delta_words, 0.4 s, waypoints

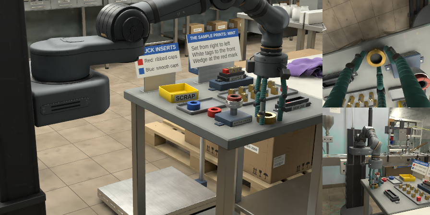R 329 521 1456, 0 100 -1, -49 0 -87, 68. Base. Camera 537, 0 32 95, 100 0 0

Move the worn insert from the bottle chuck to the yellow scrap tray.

R up 16 ccw 2 tipright 2 B500500500
